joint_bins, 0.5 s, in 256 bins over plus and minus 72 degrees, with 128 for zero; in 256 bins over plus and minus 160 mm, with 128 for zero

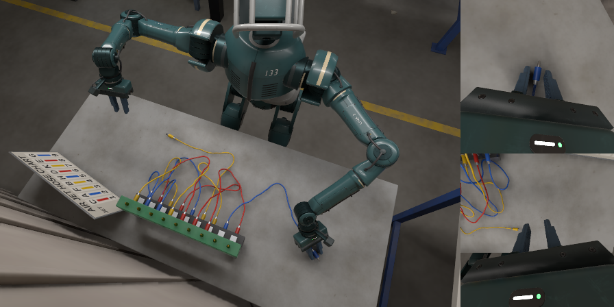R joints 121 97 -97 119 -86 94 13, 361 -432 1033, 32 6 -95, 17 -99 0, 28. L joints 90 53 -117 91 -131 68 106, 555 413 816, 38 47 -80, 77 -63 0, 29. Torso joints 352. Base. Camera 742 191 1935, -36 -18 -91, -37 93 -3

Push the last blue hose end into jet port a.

128 128 128 128 128 128 128 66 128 128 128 128 128 128 128 0 128 128 128 128
